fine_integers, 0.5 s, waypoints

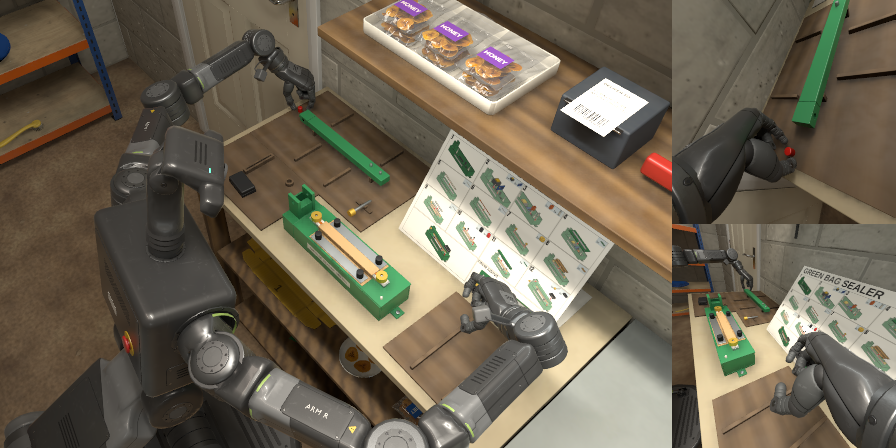R 526 -302 945, -28 44 -85, 64 75 18, 21, tips 16 22 106, 17 72 108, 6 43 74, -10 40 66, -22 39 59. L 606 511 822, 0 0 -100, -82 58 0, 13, tips 15 -27 125, 15 -67 125, 6 -44 74, -10 -40 66, -21 -39 59. Base. Camera -15 -746 2000, 32 55 -77, 86 -51 0
52587,-30224,94480,-8592,-25290,-4701,2058,1642,2210,10624,1670,7218,10754,641,4318,7371,-1018,4016,6580,-2170,3943,5947,60601,51095,82198,-14453,27873,28,1345,1505,-2697,12460,1539,-6722,12523,636,-4362,7375,-978,-4008,6589,-2145,-3934,5928,0,0,0

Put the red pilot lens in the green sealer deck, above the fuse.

52584,-30252,94463,-8589,-25286,-4710,2040,1637,2206,10623,1616,7180,10743,643,4378,7314,-1023,4015,6591,-2149,3946,5952,60589,51162,81890,-14459,27866,23,0,1514,-3221,12451,1543,-6312,12522,630,-4373,7398,-1000,-3990,6561,-2085,-3972,5858,10,0,-2
